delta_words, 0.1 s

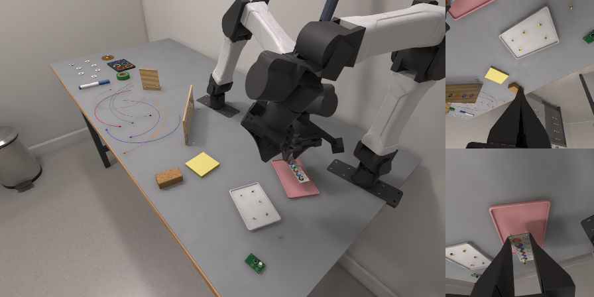R 203 484 527, 11 93 -35, 96 0 29, 29. L 100 363 388, -41 90 18, -37 2 -93, 0. Camera 533, 1 65 76, 100 -1 0

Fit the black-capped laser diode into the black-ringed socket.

R down 2 tipaway 0 close 10 L tipaway 0
